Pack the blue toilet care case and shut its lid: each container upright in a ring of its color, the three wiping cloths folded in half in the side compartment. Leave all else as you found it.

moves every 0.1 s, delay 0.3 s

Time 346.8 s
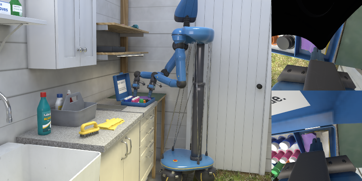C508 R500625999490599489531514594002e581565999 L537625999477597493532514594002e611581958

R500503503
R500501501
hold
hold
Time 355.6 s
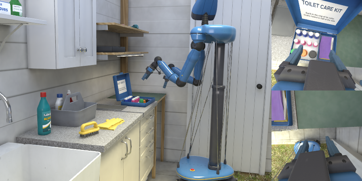C508 R578603999470595504513500599060e660582999 L518571978441579520532500595092e604574929

L467481512503500509500
L466482511503500509500
L467483511503500509500
L466485511503500509500
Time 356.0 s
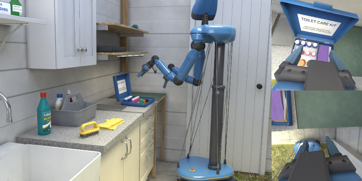C508 R578603999470595504513500599060e660582999 L506565983433571523532500595092e598570932

L465489510502500508500
L464492510502500508500
L464494510502500507500
L467496509502500506500
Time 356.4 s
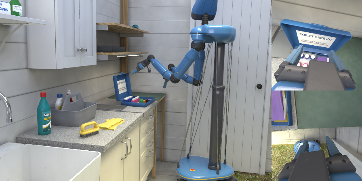C508 R578603999470595504513500599060e660582999 L490558988425561525532500595092e591565936

L471496508502500506500
L478496506502500505500
L484497504502500504500
L492499502
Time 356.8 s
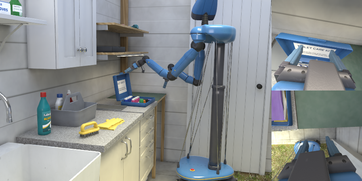C508 R578603999471595504513500599060e660582999 L475556993420553527532501595092e584559938

hold
hold
hold
hold
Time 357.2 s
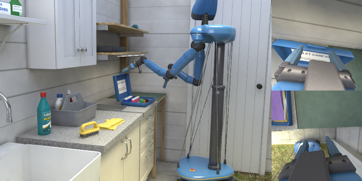C508 R578603999471595504513500599060e660582999 L471556994418549528532500595092e582557939

hold
hold
L501499499
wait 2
L500500500
L498501501
L494502502
L490504503
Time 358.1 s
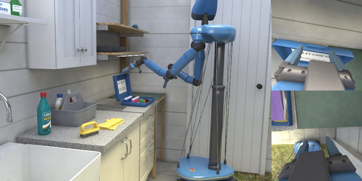C508 R578603999471595504513500599060e660582999 L471556994418549528532500595092e582558939

L488505504
L488505504
L489504503
L492504502
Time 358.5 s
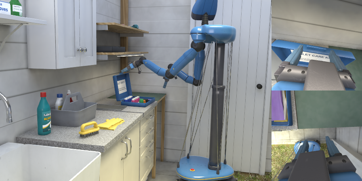C508 R578603999470595504513500599060e660582999 L468557995418550528532500595092e580555940

L494502502
L496501502
L498501501
L499500500
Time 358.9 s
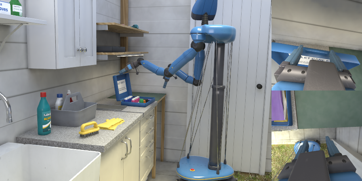C508 R578603999471595504513500599060e660582999 L463559997418550528532500595092e577552941

hold
hold
L500500500500501500497
hold
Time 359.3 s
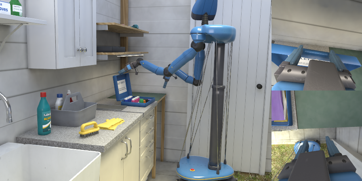C508 R578603999471595504513500599060e660582999 L462560997418549528532500595092e577552941

hold
L501499500500500500497
hold
L500500501500500500497
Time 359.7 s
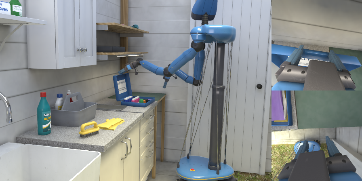C508 R578603999471595504513500599060e660582999 L462560997418549529533500594089e577552941

hold
L500499500500500500497
hold
L500500500500500500497
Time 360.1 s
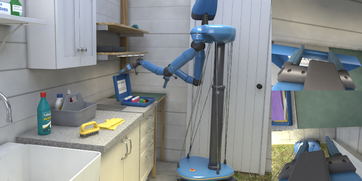C508 R578603999471595504513500599060e660582999 L462560997418549529533500594083e577552941

hold
hold
hold
hold
L501500500500500500508
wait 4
L500499500
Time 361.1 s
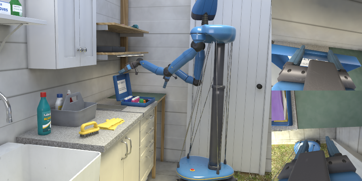C508 R578603999471595504513500599060e660582999 L462559997418549529533500594080e577552941

L499499500
L497500500500499500500
L496501500
L496500501
hold
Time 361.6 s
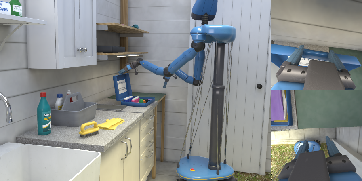C508 R578603999471595504513500599060e660582999 L462560997418550529533500594088e576551941

L499500500
L500501500499500500497
hold
hold
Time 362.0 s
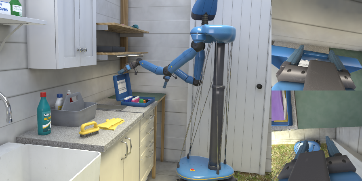C508 R578603999471595504513500599060e660582999 L461560998418550528532500595088e575550942

hold
hold
L501499500501500500497
hold
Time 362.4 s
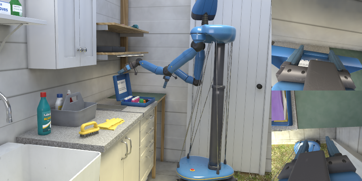C508 R578603999471595504513500599060e660582999 L461560998418550528532501595085e575550942

L500500499500500500497
hold
L500500499500500500497
hold
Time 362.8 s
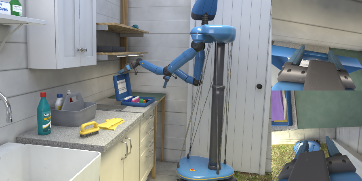C508 R578603999471595504513500599060e660582999 L461560998418550528532500595080e576550942

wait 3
L503499499
L507498497
L511497496500500501500
L515497495
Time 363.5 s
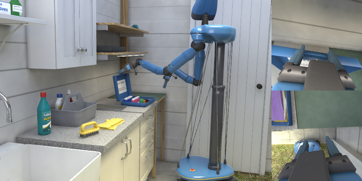C508 R578603999471595504513500599060e660582999 L461560998418549528532500595080e576551941

L519496494500500501500
L522496493500501502500
L523497492500501503500
L524498491500501503500
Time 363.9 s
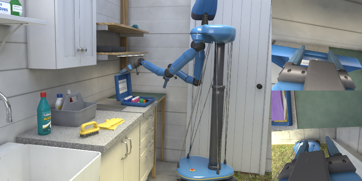C508 R578603999471595504513500599060e660582999 L467559996417548528532500595080e581556939

L525499491501501502500
L525500491501501502500
L525501491500501502500
L525502491500501502500
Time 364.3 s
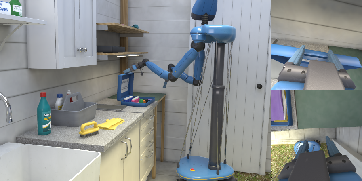C508 R578603999471595504513500599060e660582999 L478558992415544529532500595080e590564935

L524503491501501503500
L524504491501501503500
L524505491500501502500
L524506491500501502500
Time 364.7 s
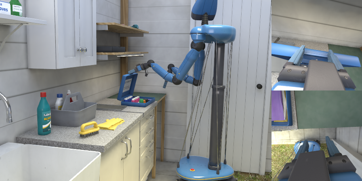C508 R578603999471596504513500599060e660582999 L489559988413540529532500595080e599571930

L524507491501501503500
L523508491501501503500
L523509491500501502500
L523510491500500502500
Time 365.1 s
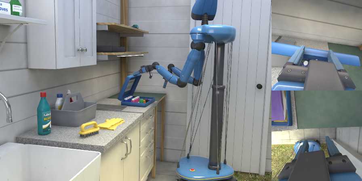C508 R578603999471596504513500599060e660582999 L500563985412536530532500595080e610576925

L522511491501501503500
L521512491501501503500
L521514492500500503500
L520514492500500503500
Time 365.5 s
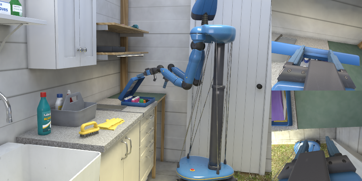C508 R578603999471596503513500599060e660582999 L510568981410532531532500595080e620580918

L518514493500500502500
L515513494500500502500
L512511495
L509508496500500501500
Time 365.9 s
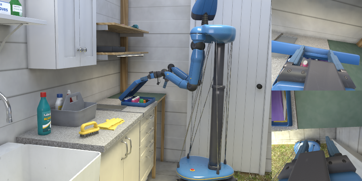C508 R578603999471596504513500599060e660582999 L518574978409528531532500595080e630582910

L505504497
hold
hold
L503503498
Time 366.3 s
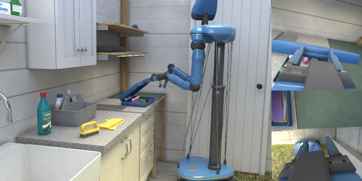C508 R578603999471596504513500599060e660582999 L522578977409526531533500595080e634582907

L507506497500500501500
L509510496
L510512495500500502500
L512515495500500502500
L513517495500500502500
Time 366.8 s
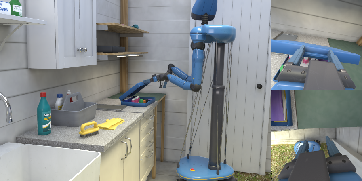C508 R578603999471596504513500599060e660582999 L524580976409525531533500595080e636582905

L513518495500500502500
L512519495500500502500
L511519495500500502500
L511520496
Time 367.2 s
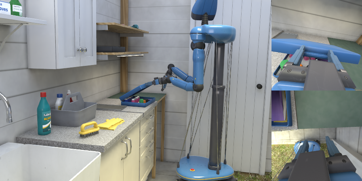C508 R578603999471596504513500599060e660582999 L529587974408522532533500595080e641581900

L510520496500500502500
L509520496500500502500
L509521496500500502500
L508521496500500502500
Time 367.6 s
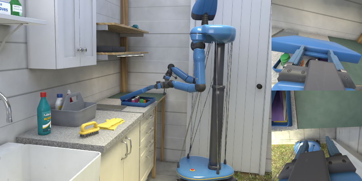C508 R578603999471595504513500599060e660582999 L533596973407519532533500595080e644581896

L507521497500500502500
L506520497
L505519497500500501500
L505517497500500502500
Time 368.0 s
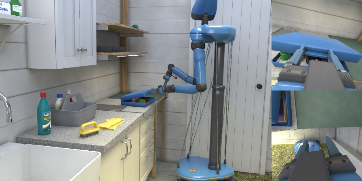C508 R578603999471595504513500599060e660582999 L537604972407515532533500594080e645580895

L504515498
L503513498500499501500
L503511498
L502509498
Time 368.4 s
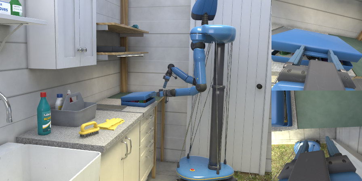C508 R578603999471596504513500599060e660582999 L538612971406512533533500594080e645581895

L502507498
L502505498
L501504498
hold
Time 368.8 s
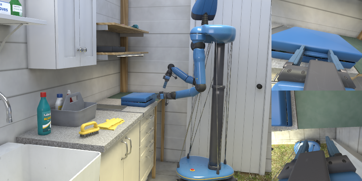C508 R578603999471595504513500599060e660582999 L539616971406511533533500594080e644581896

hold
hold
L501502499
L501503499
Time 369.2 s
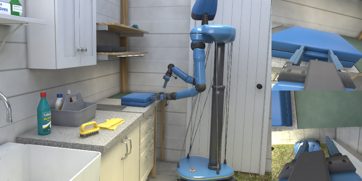C508 R578603999471595504513500599060e660582999 L539617971406511533533500594080e644581896

L501504499
L500504499
L500504499
L500504499
L500505499
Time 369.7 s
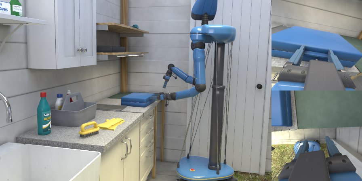C508 R578603999471595504513500599060e660582999 L539618971406510533533500595080e643581897

L500500500500500500500
L500500499
hold
hold
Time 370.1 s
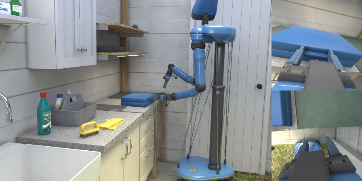C508 R579603999470595504513500599060e660582999 L539618971406510533533500595080e643581897

hold
hold
R500500500500500500534 L500500499499500499514
hold
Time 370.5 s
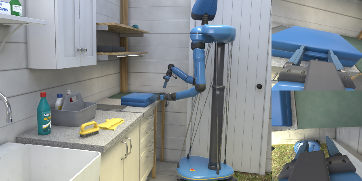C508 R578603999471595504513500599060e660582999 L539618971406510533533500594080e643581897

hold
hold
hold
L500500499
